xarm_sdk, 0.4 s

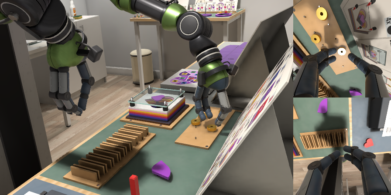R 406 -176 171, 0 0 -100, -1 -100 0, 7, tips 0 -13 145, 12 11 146, -12 11 146. L 593 112 46, -4 2 -100, 86 -51 -4, 28, tips 0 23 145, 12 -22 147, -12 -22 146. Base. Camera 850 -637 414, -48 80 -36, 87 49 -8
right.set_servo_cartesian([406.5, -176.5, 171.3, -179.9, -0.2, -0.5])
right.set_gripper_position(45)
right.move_thumb(0.0, -12.5, 145.4)
right.move_index(11.5, 11.1, 146.2)
right.move_middle(-11.5, 11.2, 146.3)
left.set_servo_cartesian([592.9, 111.5, 46.2, -177.7, 0.1, 59.5])
left.set_gripper_position(192)
left.move_thumb(0.0, 23.5, 145.3)
left.move_index(11.5, -21.9, 146.5)
left.move_middle(-11.5, -22.2, 146.4)
base.move(0.0, 0.0, 0.0)

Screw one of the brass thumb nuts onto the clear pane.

right.set_servo_cartesian([406.6, -176.3, 171.3, -179.9, -0.2, -0.5])
right.move_thumb(0.0, -12.3, 145.1)
right.move_index(11.5, 10.3, 146.2)
right.move_middle(-11.5, 10.5, 146.3)
left.set_servo_cartesian([592.8, 111.9, 24.5, -177.7, 0.1, 59.5])
left.set_gripper_position(193)
left.move_thumb(0.0, 23.6, 145.1)
left.move_index(11.5, -22.3, 146.6)
left.move_middle(-11.5, -22.5, 146.5)
base.move(0.1, 0.0, 0.0)
